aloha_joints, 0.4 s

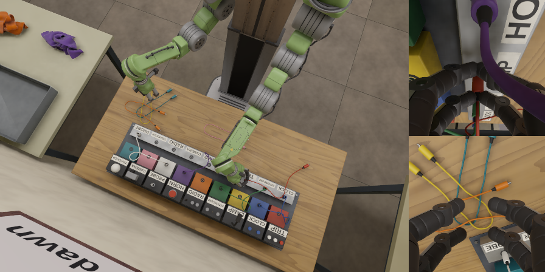R joints 25 -26 74 64 59 -146 -37, 416 -356 165, 0 1 -100, 34 94 1, 23, tips 18 -20 147, 18 20 147, -18 20 146, -18 -20 147. L joints -10 30 21 34 6 -110 47, 605 228 66, 0 50 -87, -100 -1 -1, 0, tips 18 4 145, 18 -5 145, -18 -7 147, -18 10 147. Torso joints 787. Base. Camera 754 88 1237, -23 -10 -97, -40 92 0
[-0.175, 0.517, 0.360, 0.598, 0.106, -1.917, 0.828, 0.00, 0.018, 0.004, 0.145, 0.018, -0.005, 0.145, -0.018, -0.007, 0.147, -0.018, 0.010, 0.147, 0.439, -0.447, 1.287, 1.113, 1.028, -2.550, -0.638, 0.19, 0.018, -0.020, 0.147, 0.018, 0.020, 0.147, -0.018, 0.020, 0.146, -0.018, -0.020, 0.147, 0.787, 0.000, 0.000, 0.000]

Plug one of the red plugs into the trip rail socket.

[-0.171, 0.482, 0.396, 0.624, 0.137, -1.943, 0.820, 0.00, 0.018, -0.019, 0.130, 0.018, 0.030, 0.121, -0.018, 0.031, 0.120, -0.018, -0.030, 0.120, 0.439, -0.449, 1.292, 1.111, 1.031, -2.554, -0.635, 0.19, 0.018, -0.020, 0.147, 0.018, 0.020, 0.147, -0.018, 0.020, 0.146, -0.018, -0.020, 0.147, 0.786, 0.000, 0.000, -0.001]
